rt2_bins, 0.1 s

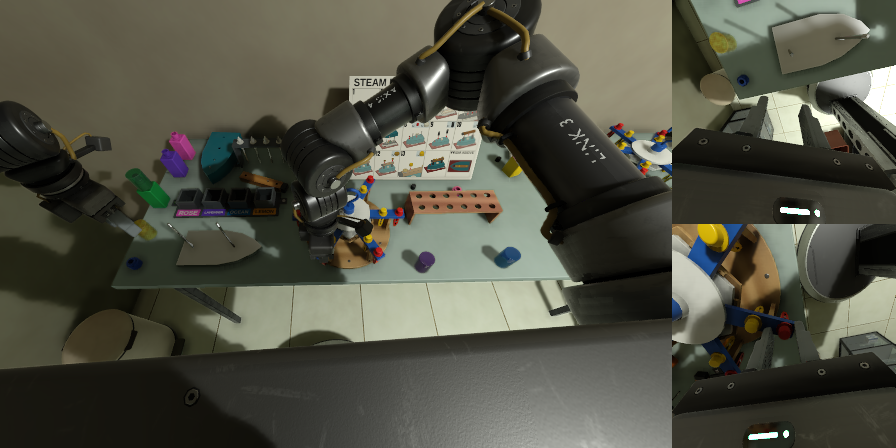R 379 6 923, 0 0 -100, -100 5 0, 30. L 409 400 1033, 0 0 -100, -48 -87 0, 44. Base. Camera 120 -4 1446, 54 -4 -84, -7 -100 0

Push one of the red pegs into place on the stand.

0 128 128 128 128 128 128 236 128 128 128 128 128 128 153 128 128 128
